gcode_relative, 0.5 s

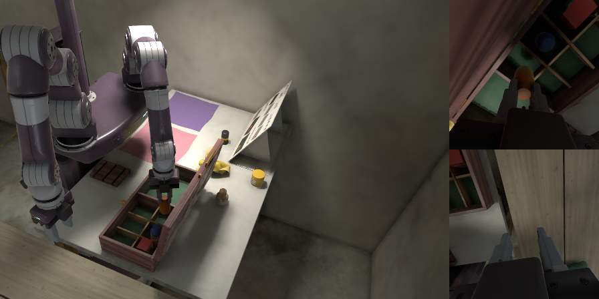R 185 -436 243, 0 -1 -100, 1 -100 1, 42. L 344 -145 146, 1 0 -100, -87 -50 -1, 22. Base. Camera 718 -823 1060, -20 73 -66, 93 35 11

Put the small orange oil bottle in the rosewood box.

T2 G91 G1 X-0.6 Y-1.8 Z-17.8 A0.0 B0.0 C0.0 S16.6
